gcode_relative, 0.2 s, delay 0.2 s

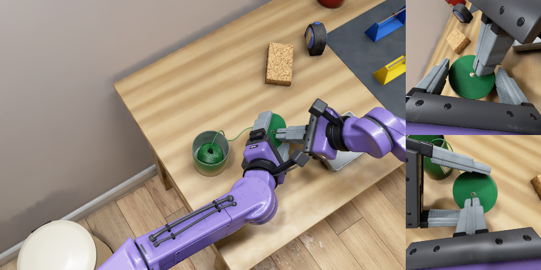R 488 -281 64, 57 44 -69, 69 -72 11, 1. L 504 -265 66, 57 -69 -44, -71 -15 -69, 83. Camera 269 54 892, 34 -20 -92, -50 -86 0

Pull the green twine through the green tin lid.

T1 G91 G1 X-6.0 Y-8.8 Z10.3 A0.0 B0.0 C0.0 S5.0
T2 G91 G1 X-0.5 Y0.1 Z1.0 A-0.2 B0.1 C0.5 S72.9
